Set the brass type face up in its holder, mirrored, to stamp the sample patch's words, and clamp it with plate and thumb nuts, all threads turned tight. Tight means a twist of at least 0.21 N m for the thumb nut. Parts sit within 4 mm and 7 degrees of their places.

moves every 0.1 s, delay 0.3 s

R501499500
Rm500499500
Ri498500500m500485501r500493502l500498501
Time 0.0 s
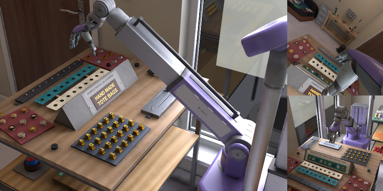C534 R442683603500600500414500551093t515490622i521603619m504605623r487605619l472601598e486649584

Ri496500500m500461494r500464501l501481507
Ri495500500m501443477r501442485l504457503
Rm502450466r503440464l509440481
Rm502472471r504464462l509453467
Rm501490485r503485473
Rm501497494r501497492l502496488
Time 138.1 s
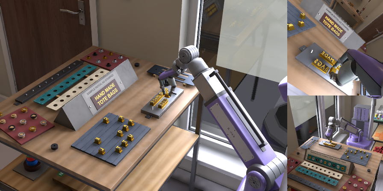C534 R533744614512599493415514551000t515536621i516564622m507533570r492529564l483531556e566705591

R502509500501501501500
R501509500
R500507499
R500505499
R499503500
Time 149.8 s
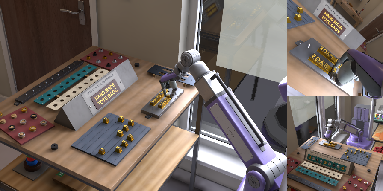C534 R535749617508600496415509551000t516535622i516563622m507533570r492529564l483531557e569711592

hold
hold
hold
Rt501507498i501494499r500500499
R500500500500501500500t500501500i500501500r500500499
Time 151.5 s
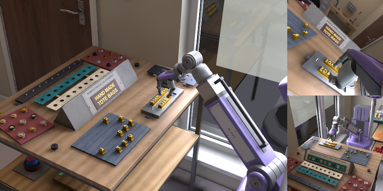C534 R526739602499600502414498551009t515527622i515569623m507535582r491530573l482531564e567705577

R473499454499500500500m499501503l500501502
R473499453r500500501
R473499454l500500502
R473500454
R473500454
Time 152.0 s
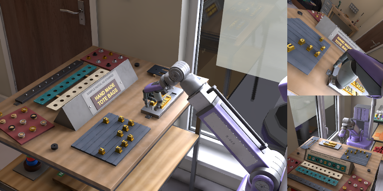C534 R511739577500600501414499552010t515527622i515569623m506536586r491532578l482532569e554705556

R473500453
R474499453499500500500
R474501455
R477506460
R481510467
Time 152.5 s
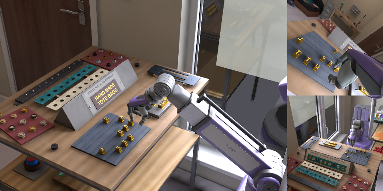C534 R496740551500600501415500552010t515527622i515569623m506536586r491531578l482532570e541705536

R489512480
R495512492
R500507499
R501502500
hold
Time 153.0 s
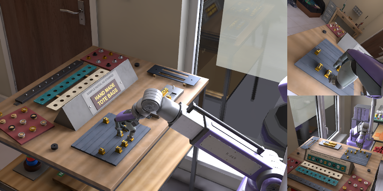C534 R487745537500600501415500552010t515527622i515569623m506536586r491531578l482532570e533709525

hold
R501505501499499500500
R501510501t500501500i500501500
R501512501t500504500i500498500
R501510500
R501506501t500504500
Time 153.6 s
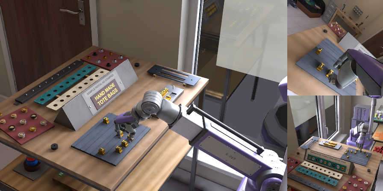C534 R487747537500600500414500551010t515527622i515569623m506536586r491531578l482532570e534711525

Rt500503500i500497500
Rt500503500
Rt499503501i500497500
Rt499503500i500496499
Rt500504500i501495499
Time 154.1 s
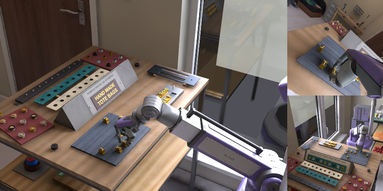C534 R487751537500600500414500551004t516532622i515566623m506536586r491531578l482532570e534714525

Rt501503498i501496499
Rt501509497i501492499m501499497r500499496l501500498
R501498500t502514494i502487497m501498496l502499496
R501493501m501498496r500499496
R502485502i502487497m500498496r500499496l502500496
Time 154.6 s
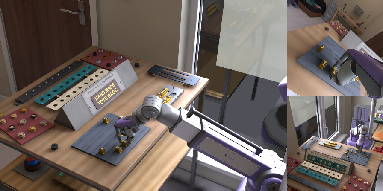C534 R487751537500600500414500551001t515534622i516563622m506536586r491531578l482532570e534714525

R505477508t501512496m500498496r500499496l501500496
R509473515m500499496r500499496l501499496
R515477526m500499496r500499496l501499496
R521484535499500499500t502513495m500499496r500499496l501500496
R525491543499500498500m500499496r500499496
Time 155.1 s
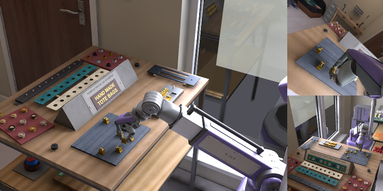C534 R488744539500600500414500551000t515535621i516563622m507533580r492530572l483531563e535707528

R527496548499500498500m500499496r500499496l500500498
R528499550499500497500
R529500550499500497500m500500497r500500497l500500499
R528500549499500497500
R528500549499500497500
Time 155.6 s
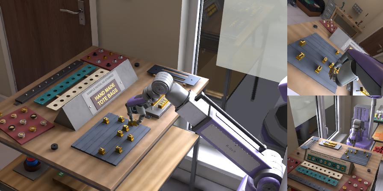C534 R500738560502600498414503551000t515535622i516562622m507532573r492528567l483531558e545703547

R528499549499500497500m500501498r500501497
R528499549499501497500
R528500550499501497500
R529500550499500497500
R529500549499500497500
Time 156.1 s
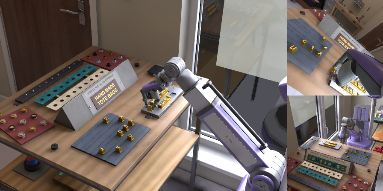C534 R517738588508600494414510551000t515535622i516562622m507532570r492529565l483531557e555702569

R528500549
R526504545500500499500
R523508539
R515510525
R507510512
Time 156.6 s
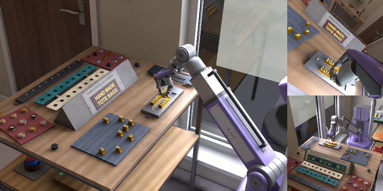C534 R533739614511599492415514550000t515535622i516562622m507533570r492529564l483531556e566701592

R502507504
hold
hold
hold
R501502499502501500500
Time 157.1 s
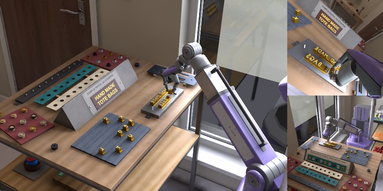C534 R537744621512599492415514550000t515535622i516562622m507533570r492529564l483531556e569705598

R502506499503502501500
R501508499
R501508500
R500507500
R500506500
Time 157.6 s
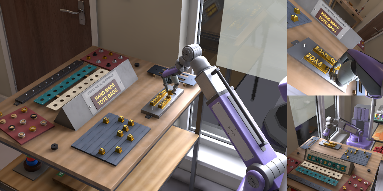C534 R537746621511599495416512552000t515535622i516562622m507533570r492529564l483531556e570707596

R499504500t503513496
R499502500
R500501499502500503500
R502501498504500507500
R503502498505500508500
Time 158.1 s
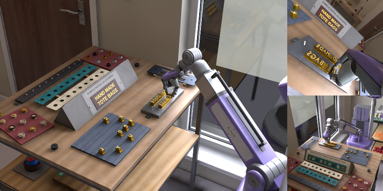C534 R536749621511599495416512552000t516535622i516562622m507533570r492529564l483531556e569710596

R503503498505500508500
hold
hold
hold
Rt501507498i501494499r500500499
